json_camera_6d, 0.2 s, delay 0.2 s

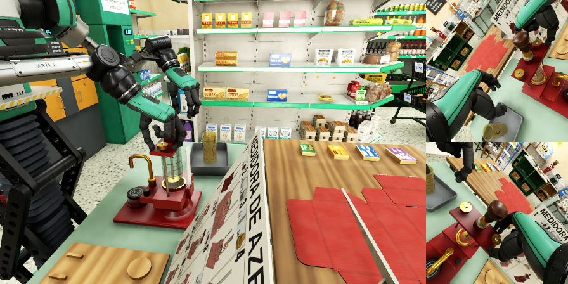R -123 5 588, 2 91 41, 99 -6 9, 41, tips 15 19 124, 24 75 125, 6 75 125, -10 40 66, -22 39 60. L -92 -96 750, 3 91 41, -79 -23 57, 44, tips 15 -17 124, 24 -76 126, 6 -76 125, -10 -40 66, -21 -39 60. Camera 1255, -1 -91 -41
{"right": {"position": [-0.123, 0.005, 0.588], "rotation": [-0.111, -0.403, 0.908, 0.994, -0.062, 0.094], "gripper": 0.041, "thumb": [0.015, 0.019, 0.124], "index": [0.024, 0.075, 0.125], "middle": [0.006, 0.075, 0.125], "ring": [-0.010, 0.040, 0.066], "little": [-0.022, 0.039, 0.060]}, "left": {"position": [-0.092, -0.096, 0.750], "rotation": [-0.613, 0.341, -0.712, -0.789, -0.235, 0.567], "gripper": 0.044, "thumb": [0.015, -0.017, 0.124], "index": [0.024, -0.076, 0.126], "middle": [0.006, -0.076, 0.125], "ring": [-0.010, -0.040, 0.066], "little": [-0.021, -0.039, 0.060]}}

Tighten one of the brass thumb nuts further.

{"right": {"position": [-0.123, 0.005, 0.589], "rotation": [-0.223, -0.402, 0.888, 0.975, -0.107, 0.196], "gripper": 0.015, "thumb": [0.015, 0.032, 0.124], "index": [0.024, 0.061, 0.125], "middle": [0.006, 0.059, 0.125], "ring": [-0.010, 0.040, 0.066], "little": [-0.021, 0.039, 0.060]}, "left": {"position": [-0.091, -0.095, 0.751], "rotation": [-0.613, 0.341, -0.713, -0.790, -0.236, 0.567], "gripper": 0.043, "thumb": [0.014, -0.017, 0.124], "index": [0.023, -0.076, 0.126], "middle": [0.006, -0.076, 0.125], "ring": [-0.010, -0.040, 0.065], "little": [-0.021, -0.039, 0.059]}}
